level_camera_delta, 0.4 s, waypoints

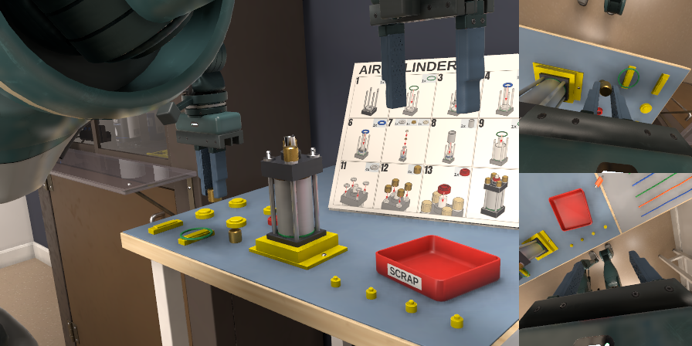R 160 60 530, 1 100 0, 48 0 -88, 82. L -90 210 837, 0 100 1, -68 -1 73, 20. Base. Camera 310, -2 22 97, 100 8 0

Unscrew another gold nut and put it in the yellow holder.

R500500500 L500574500500500499494 B500500500
